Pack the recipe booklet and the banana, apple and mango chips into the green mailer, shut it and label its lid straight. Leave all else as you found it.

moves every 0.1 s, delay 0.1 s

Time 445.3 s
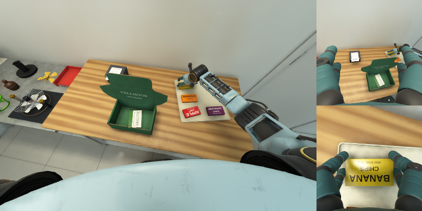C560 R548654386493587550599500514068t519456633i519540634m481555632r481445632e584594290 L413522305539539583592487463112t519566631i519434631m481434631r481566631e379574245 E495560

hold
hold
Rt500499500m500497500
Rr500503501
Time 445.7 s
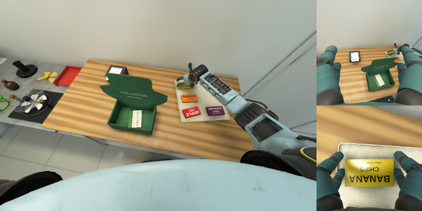C560 R548654386493587550599500514092t519446631i519554631m481557630r481443630e584594290 L413522305539539583592487463112t519566631i519434631m481434631r481566631e379574245 E495560

Rm500496501r500504501
Rm500496501
R500495499m500495501
R500488499r500505501
R501479497m500495501
R501472493r500506501e513493499
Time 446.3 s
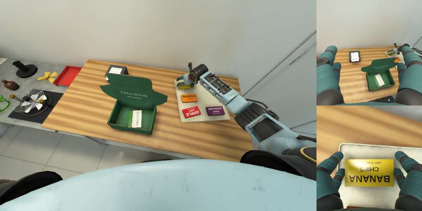C560 R548654386493587550599500514093t519445631i519554631m481556630r481443630e585594290 L413522305539539583592487463112t519566631i519434631m481434631r481566631e379574245 E495560

R502472483502502501500m500494502e521495491
R503477468503504501500
R504483452505505502500r500506502
R504488441505506502500m500493502r500507502
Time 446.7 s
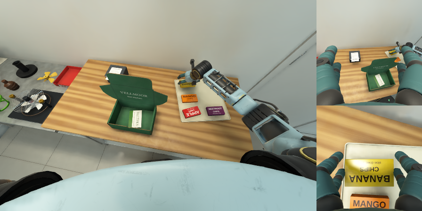C560 R548644381494586551599500512093t519445631i519554631m481556631r481444630e591592287 L413522305539539583592487463112t519566631i519434631m481434631r481566631e379574245 E495560

R503491436506505502500m500493501
R500492436506505503500e533496460
R495494437505502503500r500508501e530492464
R487496439504499504500m500493501e524491468
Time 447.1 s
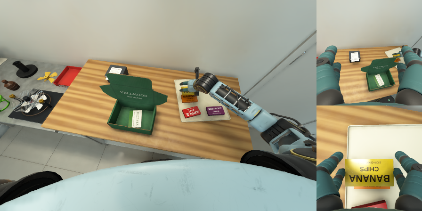C560 R549640361495581558600502506093t519445631i519554631m481556631r481444631e604593273 L413522305539539583592487463112t519566631i519434631m481434631r481566631e379574246 E495560

R479499441503494504500m500492501e518493472
R471501444503490504500r500508501e512496476
R465501446502488503500e506501482
R461499450501488502500
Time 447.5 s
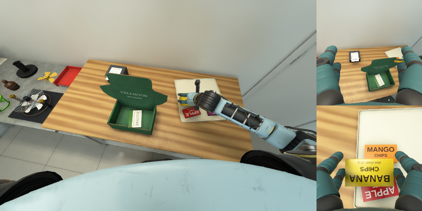C560 R543639342489578561599506511093t519445631i519554631m481556631r481444631e611590263 L413522305539539583592487463112t519566631i519434631m481434631r481566631e379574246 E495560

R458494454499490499500m500491501r500509501
R455488459498493495500
R453483465497497491500
R450477470496500488500e439541523
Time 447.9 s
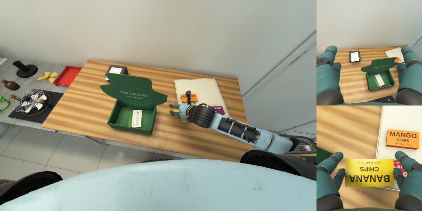C560 R529638326482578560597505523093t519445631i519554631m481556631r481444631e608595260 L413522305539539583592487463112t519566631i519434631m481434631r481566631e379574246 E495560

R447475476495502487500m500490501r500510501e426538530
R445476481495504488500e418530533
R443482488495505492500m500490502e417521528
R441488495496506496500r500510502e422512522
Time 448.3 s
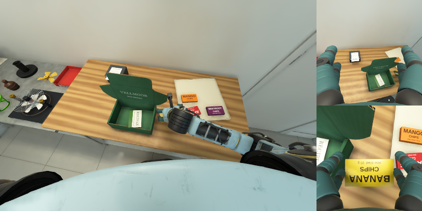C560 R512630317495583556597492521093t519445631i519554631m481556631r481445631e585608269 L413522305539539583592487463112t519566631i519434631m481434631r481566631e379574246 E495560

R440495502496506500500e429505515
R439500507497507504500m500489502
R438504509498507506500
R438506511498507508500r500511502
